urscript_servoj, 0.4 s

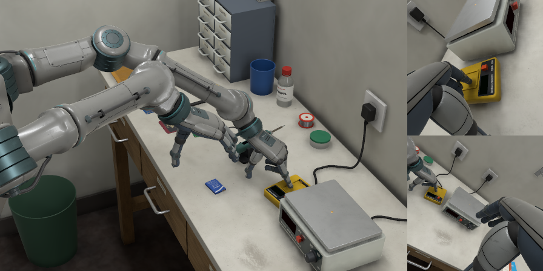R joints 140 28 59 103 86 62 -145, 543 0 319, 0 0 -100, 95 32 0, 93, tips 15 -10 122, 21 103 119, 4 105 123, -13 105 119, -28 101 98. L joints 93 40 56 58 -44 -31 -17, 709 277 30, 3 -1 -100, -91 42 -3, 65, tips 15 10 122, 16 -104 118, 6 -36 87, -9 -31 78, -18 -32 70. Torso joints 806. Camera 563 -1080 1148, -1 81 -58, 100 2 0
servoj([2.4374, 0.4915, 1.0248, 1.7947, 1.4972, 1.0889, -2.5358]) # right
rq_move(0) # right
set_thumb([0.015, -0.010, 0.122]) # right
set_index([0.021, 0.103, 0.119]) # right
set_middle([0.004, 0.105, 0.123]) # right
set_ring([-0.013, 0.105, 0.119]) # right
set_little([-0.028, 0.101, 0.098]) # right
servoj([1.6233, 0.7014, 0.9733, 1.0124, -0.7723, -0.5494, -0.3012]) # left
rq_move(76) # left
set_thumb([0.015, 0.010, 0.122]) # left
set_index([0.016, -0.104, 0.118]) # left
set_middle([0.006, -0.036, 0.087]) # left
set_ring([-0.009, -0.031, 0.078]) # left
set_little([-0.018, -0.032, 0.070]) # left
set_torso([0.806])

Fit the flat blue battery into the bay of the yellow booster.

servoj([2.4350, 0.4896, 1.0247, 1.7910, 1.4980, 1.0885, -2.5378]) # right
servoj([1.6012, 0.6911, 0.9844, 0.9895, -0.7614, -0.5465, -0.3210]) # left
rq_move(78) # left
set_thumb([0.016, 0.010, 0.122]) # left
set_index([0.015, -0.103, 0.118]) # left
set_middle([0.006, -0.037, 0.087]) # left
